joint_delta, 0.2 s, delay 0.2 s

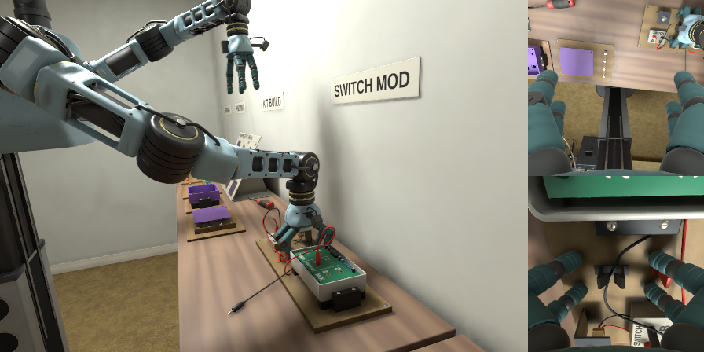R joints 48 24 -55 52 51 -78 -154, 561 -248 15, 1 0 -100, -99 11 -1, 60, tips 19 -39 120, 19 38 119, -19 37 119, -19 -38 120. L joints 119 2 -102 55 -60 98 -38, 518 -3 436, 0 0 -100, 0 -100 0, 112, tips 19 66 131, 19 -66 131, -19 -66 131, -19 66 131. Torso joints 826. Base. Camera 235 -852 361, 35 91 -21, 92 -37 -7

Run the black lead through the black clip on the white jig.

R497513502530502485512505t500492499i500510500m500511500r500491499 L502501501503501500502500
